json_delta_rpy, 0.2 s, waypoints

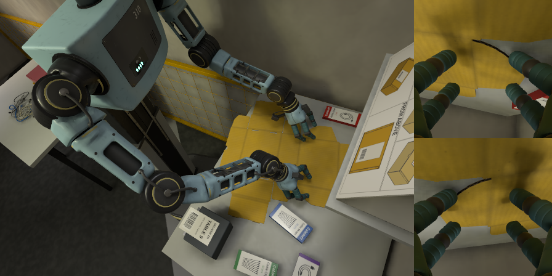R 564 -101 29, 54 13 -83, 0 99 16, 47, tips 18 -31 131, 19 32 131, -19 32 131, -19 -31 131. L 565 122 29, 53 -14 -83, 1 99 -16, 47, tips 18 31 130, 19 -32 131, -19 -32 131, -19 32 131. Base. Camera 515 -429 854, -34 46 -82, 93 29 -22

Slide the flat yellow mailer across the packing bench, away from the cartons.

{"right": {"position": {"x": -28.6, "y": 1.9, "z": -1.8}, "rotation": {"roll": 1.0, "pitch": 0.0, "yaw": -2.5}, "grip": 0.44, "thumb": {"thumb_x": 1.8, "thumb_y": -2.9, "thumb_z": 0.7}, "index": {"index_x": 0.0, "index_y": 0.4, "index_z": 0.0}, "middle": {"middle_x": 0.0, "middle_y": 0.4, "middle_z": 0.0}, "ring": {"ring_x": 0.0, "ring_y": -0.4, "ring_z": 0.0}}, "left": {"position": {"x": -19.8, "y": 2.0, "z": -1.8}, "rotation": {"roll": -0.5, "pitch": 0.1, "yaw": -2.5}, "grip": 0.44, "thumb": {"thumb_x": 1.7, "thumb_y": 2.4, "thumb_z": 1.1}, "index": {"index_x": 0.0, "index_y": -0.4, "index_z": 0.0}, "middle": {"middle_x": 0.0, "middle_y": -0.4, "middle_z": 0.0}, "ring": {"ring_x": 0.0, "ring_y": 0.6, "ring_z": 0.1}}, "base": {"forward": -0.1, "left": 0.0, "turn_left": 0.0}}
